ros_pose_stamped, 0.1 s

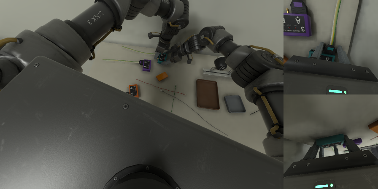R 599 89 816, -10 65 -75, -99 -14 0, 79. L 612 149 814, -3 21 -98, 99 14 0, 45. Base. Head 25 69. Camera 101 24 1383, 33 15 -93, 42 -91 0
right_pose: {position: {x: 0.5993, y: 0.0893, z: 0.8163}, orientation: {x: -0.706, y: 0.614, z: 0.268, w: 0.231}}
right_gripper: {position: 0.0792}
left_pose: {position: {x: 0.6115, y: 0.1494, z: 0.8138}, orientation: {x: -0.653, y: -0.749, z: -0.070, w: 0.080}}
left_gripper: {position: 0.0452}
base: {forward: 0.0000, left: 0.0000, turn_left: 0.000}
head: {pan: 0.437, tilt: 1.199}

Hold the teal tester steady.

right_pose: {position: {x: 0.5991, y: 0.0903, z: 0.8161}, orientation: {x: -0.705, y: 0.614, z: 0.269, w: 0.230}}
right_gripper: {position: 0.0695}
left_pose: {position: {x: 0.6114, y: 0.1481, z: 0.8126}, orientation: {x: -0.654, y: -0.750, z: -0.068, w: 0.079}}
